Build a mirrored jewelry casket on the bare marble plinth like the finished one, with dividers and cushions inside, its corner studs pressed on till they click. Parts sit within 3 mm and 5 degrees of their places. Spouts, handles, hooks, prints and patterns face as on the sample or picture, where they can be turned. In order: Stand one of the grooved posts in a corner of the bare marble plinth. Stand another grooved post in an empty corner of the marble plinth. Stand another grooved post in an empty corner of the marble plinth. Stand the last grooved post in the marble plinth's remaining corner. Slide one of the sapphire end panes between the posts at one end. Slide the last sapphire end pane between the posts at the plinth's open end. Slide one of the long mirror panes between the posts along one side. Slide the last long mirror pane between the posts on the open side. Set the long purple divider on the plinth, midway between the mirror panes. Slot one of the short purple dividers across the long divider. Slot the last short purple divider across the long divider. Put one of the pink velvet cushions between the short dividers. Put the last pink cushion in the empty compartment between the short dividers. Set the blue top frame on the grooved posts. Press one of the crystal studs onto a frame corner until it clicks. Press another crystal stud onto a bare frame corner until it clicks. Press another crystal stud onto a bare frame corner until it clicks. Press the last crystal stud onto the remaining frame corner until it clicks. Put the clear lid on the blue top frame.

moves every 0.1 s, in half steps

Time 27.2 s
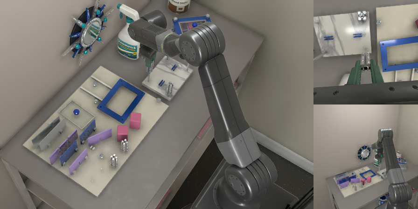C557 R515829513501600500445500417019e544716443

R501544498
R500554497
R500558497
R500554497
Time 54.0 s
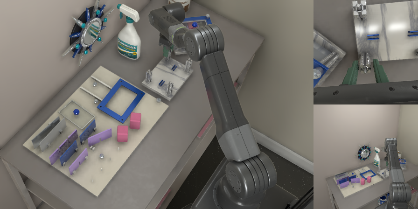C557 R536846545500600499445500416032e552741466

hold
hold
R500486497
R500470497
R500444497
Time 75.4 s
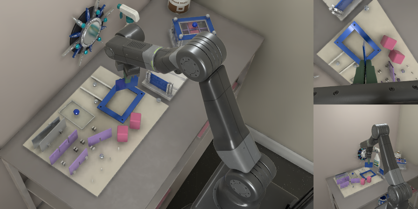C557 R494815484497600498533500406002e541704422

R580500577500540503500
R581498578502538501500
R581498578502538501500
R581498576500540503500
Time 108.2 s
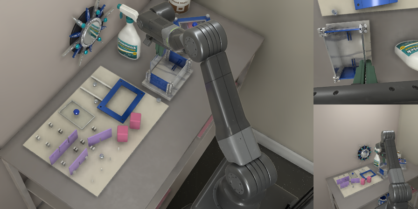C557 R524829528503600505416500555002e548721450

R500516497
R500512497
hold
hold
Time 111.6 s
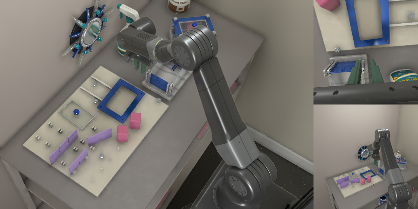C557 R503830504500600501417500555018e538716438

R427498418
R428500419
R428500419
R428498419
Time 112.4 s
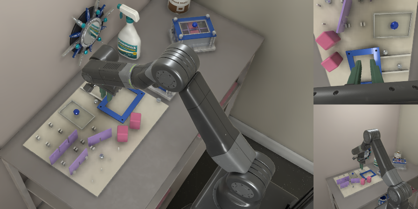C557 R472830469500600500417500556018e524714418

R428498419
R428498419
R428500419
R428500419
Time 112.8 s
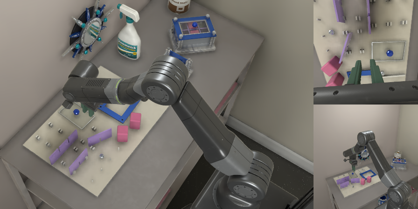C557 R456830452500600500417500556018e517716409

R428498419
R428498419
R432504424
R444524438500502500500
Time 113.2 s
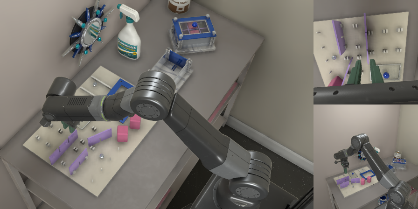C557 R440830435500600500417500556018e510721399

R461544456
R481544476
R496530492499500502500
R503514500
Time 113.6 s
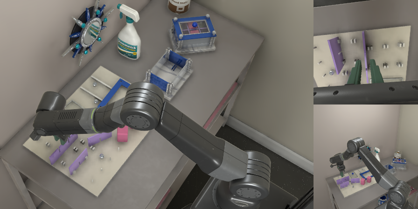C557 R435839428500600500418500557018e504727397

hold
hold
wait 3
R505498504
hold
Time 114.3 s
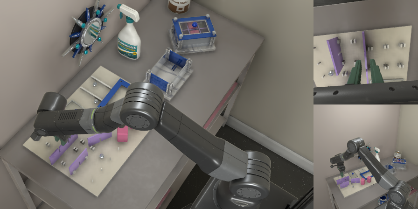C557 R435839429500600500418500557018e504727397

hold
hold
R503508500
R503520500
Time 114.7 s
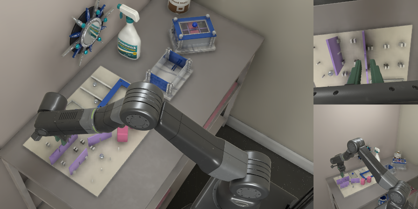C557 R435841429500600500418500557018e504727397

R503534500
R502540501
R502536501
R502524501
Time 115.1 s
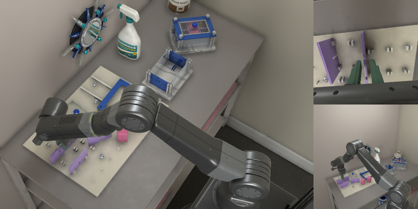C557 R435849429500600500418500557018e501732398

R503512500
hold
R503498500
R503498500500500500482
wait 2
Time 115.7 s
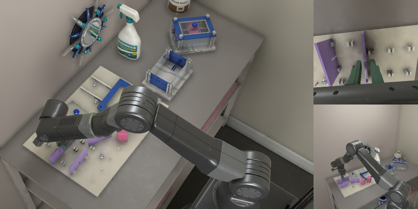C557 R435850429500600500418500557018e500733398

hold
hold
hold
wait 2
R502486501
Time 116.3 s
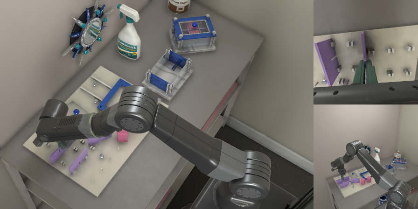C557 R435850429500600500418500557003e500733398

R502470501
R504442501
R509422504
R518406513
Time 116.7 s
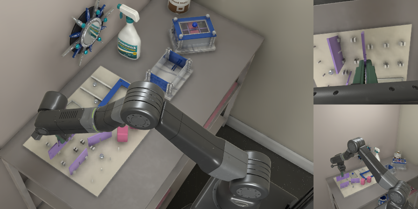C557 R436837429500600500418500557003e504727397

R528402523
R544410538
R559426552
R572448561501500498500
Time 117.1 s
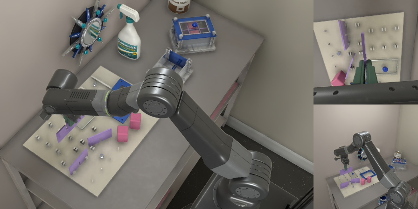C557 R446819439500600500418500557003e515715400

R577466568
R580484570
R583492572501498498500
R583498572
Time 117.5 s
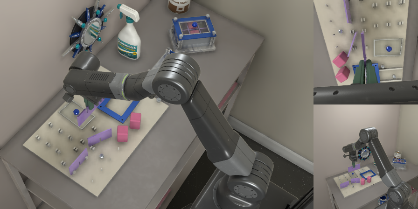C557 R462816454501600501417500556003e525709406

R582498574
R583498572503500500500
R583498572
R582498571502500497500
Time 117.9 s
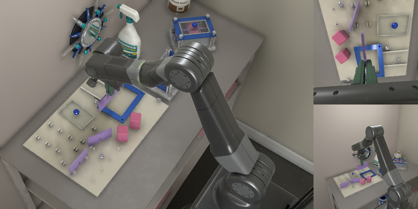C557 R480816470501600502417500556003e533705413

R582498571
R582498571
R582498571503498500500
R582498571
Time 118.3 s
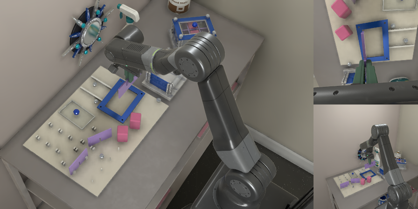C557 R497816485502600503417500556003e540705421

R582498571
R582500571
R582500571501500498500
R582498571
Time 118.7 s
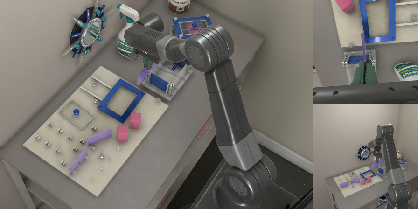C557 R514816501502600503417500555003e547706430

R582498571
R581498568503498500500
R580502567504498498500
R565520556
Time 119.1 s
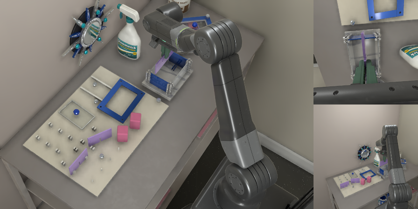C557 R531817517503600504416500555003e553708439

R549540542
R524542521
R509530504
R501514496
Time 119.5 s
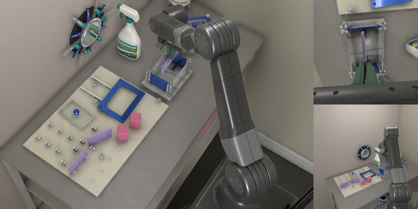C557 R536825521503600504416500555003e554713445

hold
R500498497
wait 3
R499498494
hold
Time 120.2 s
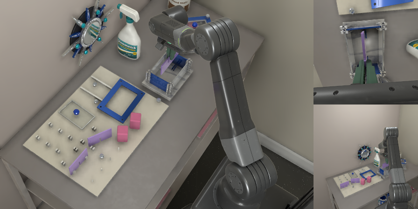C557 R535825521503600505416500555003e554713445

R498498496
hold
hold
hold
R501502496
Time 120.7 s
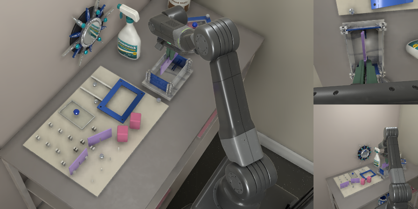C557 R535825521503600505416500555003e554713445

R502508497
R501512498
R501512498
R500510497
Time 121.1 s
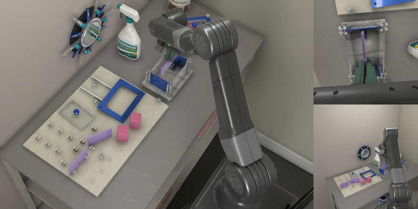C557 R535828521503600504416500555003e554714446

R500510497
R500506497
R498504496
R501510496
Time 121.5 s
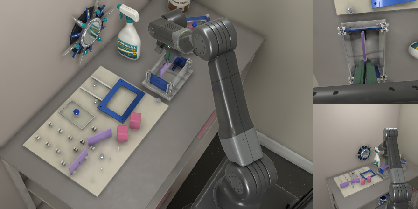C557 R535830520503600505416500555003e553715447

R501516498
R501512498
hold
hold
hold
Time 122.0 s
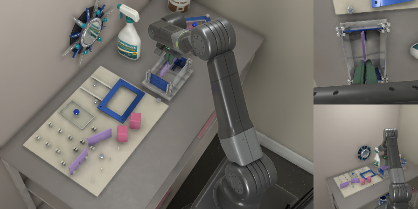C557 R535832521503600505416500555003e553716448

R501504498499500502500
R501514498495500504500
R503526500494500505500
R503534500495500504500
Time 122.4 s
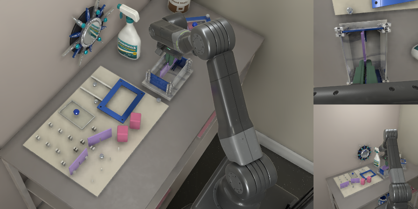C557 R535836521501600502416500555003e553718450

R501540498
R500540497
R500532497
R500522497
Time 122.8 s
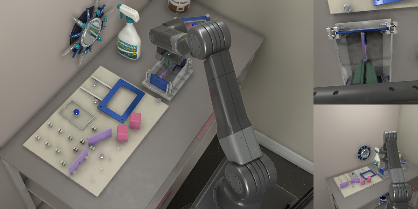C557 R535844521500600500416500555003e551723454

R500516497
R500514497
R501506498499500502500
hold
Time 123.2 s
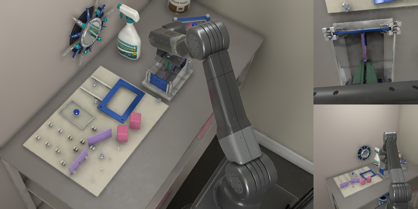C557 R535847521500600500416500555003e551725455

hold
R500500497500500500514
hold
hold
hold
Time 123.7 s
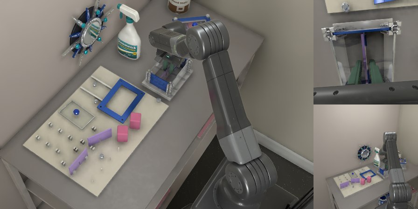C557 R535847521500600500416500555017e551725455

hold
hold
hold
hold
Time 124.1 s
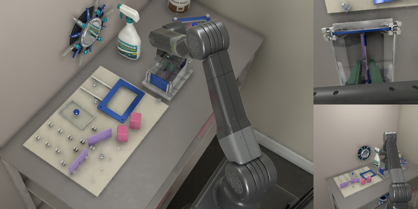C557 R535847521500600500416500555017e551725455

hold
hold
hold
hold
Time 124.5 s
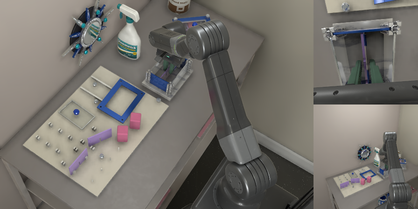C557 R535847521500600500416500555017e551725455

hold
R501486498
R500472497
R498446493
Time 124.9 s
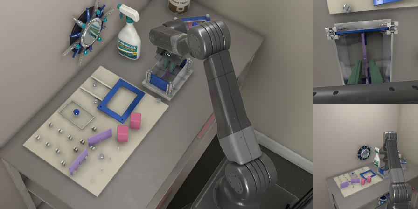C557 R535843521500600500416500555017e551723454

R492428487
R475428464
R453446440
R438470423
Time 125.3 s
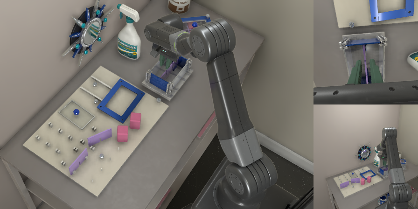C557 R528830512500600500416500555017e551714445

R432490417
R432500414
R434500415
R435498414
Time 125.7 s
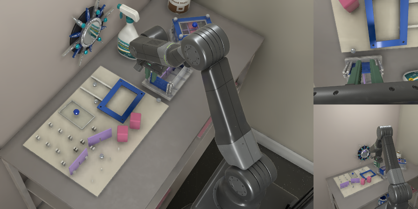C557 R514830494500600500416500555017e545709434

R432498414
R432498414
R434498415
R434498415
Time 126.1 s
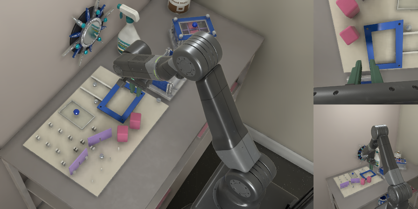C557 R499830476500600500416500555017e538706423

R434500415
R434500415
R434498415
R434498415
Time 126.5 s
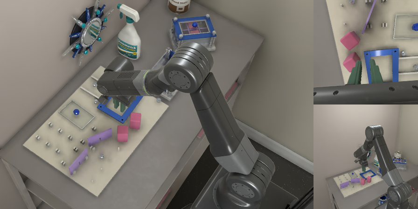C557 R485830458500600500416500555017e532706413

R434498415499498502500
R432498417
R432498417
R434500415
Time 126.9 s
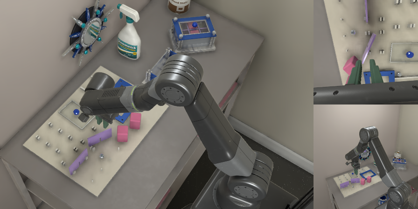C557 R470830440500600500416500554017e526707403

R435500416
R434498418
R436504419
R448524433
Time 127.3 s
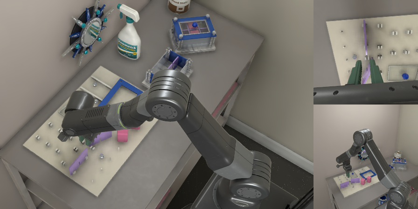C557 R456831422500600500416500554017e519710394

R465542454
R482544477
R495532494
R503516500
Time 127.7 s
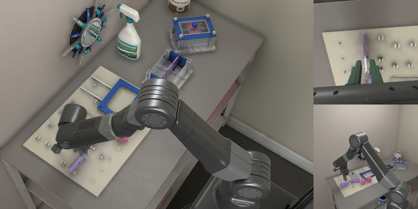C557 R452839418500600500416500554017e513715391

hold
hold
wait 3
R503498502
R505498504
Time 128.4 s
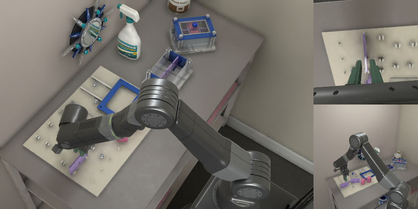C557 R453840418500600500416500554017e513715391

R505498504
hold
hold
R502508501500502500500
R503520502
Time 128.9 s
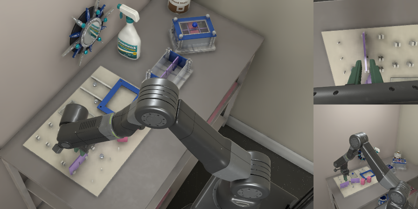C557 R453840418500600500416500555017e513716392

R504532501500502500500
R504538501
R503536500
R502526501
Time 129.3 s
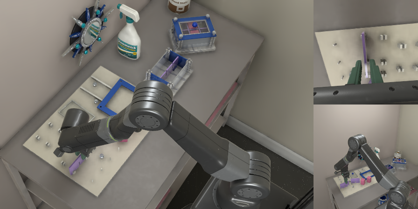C557 R453848419500600500417500555017e509720392

R503512500
hold
hold
R502498501500500500483
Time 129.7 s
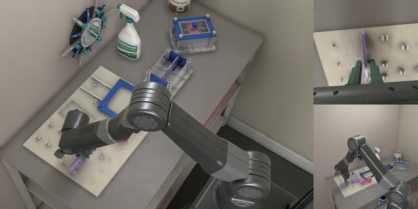C557 R453850419500600500417500555017e508721392

hold
hold
hold
hold
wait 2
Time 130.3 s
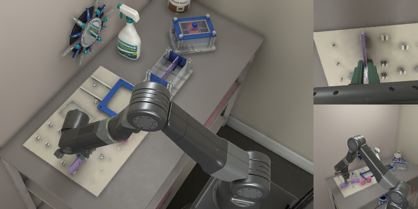C557 R453850419500600500417500555004e508721393

hold
hold
hold
R503484500
R503468500
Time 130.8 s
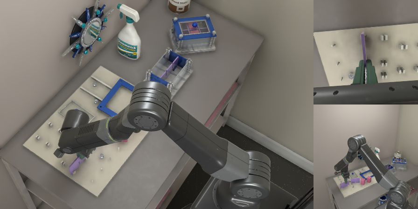C557 R453848419500600500417500555003e509720392

R504440501
R506416505500498500500
R512398514500494500500
R521394526500488500500
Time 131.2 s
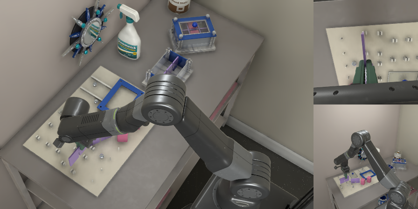C557 R455830421500600500415500553003e517712392

R536406545501480498500
R552424561501474498500
R561452576501466498500
R568478583503462500500
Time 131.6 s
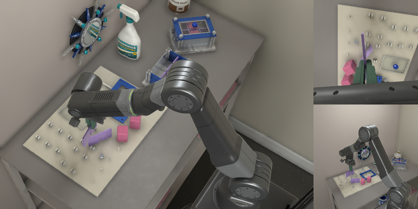C557 R465816434500600501406500533003e529703396

R571494586503462500500
R570498587503460500500
R570498587503460500500
R570498587503460500500
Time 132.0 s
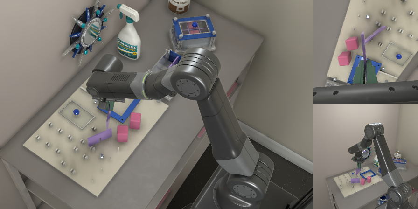C557 R480816453500600502400500505003e535700404

R571498586503460500500
R569498584503460500500
R569498584503462500500
R568500586503462500500
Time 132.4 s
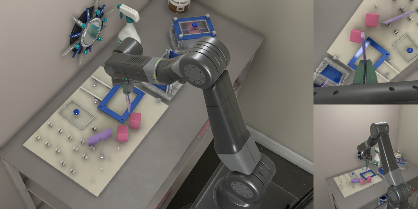C557 R494816472499600504403500476003e541700413

R568500586503460500500
R568498586503460500500
R569498584503460500500
R569498584503460502500
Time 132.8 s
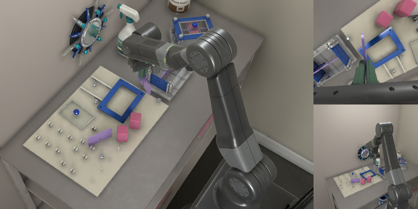C557 R508816491497600504414500448003e547702423

R569498584503460502500
R568498583503460500500
R568498583503460500500
R566502582502462501500
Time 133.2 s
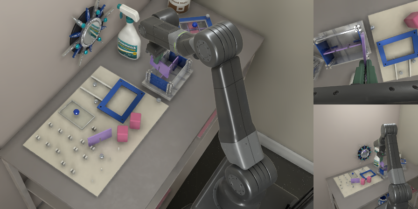C557 R523816509495600504433500426003e553705433

R556520569502468501500
R542538551502476501500
R522540527503486500500
R508532506
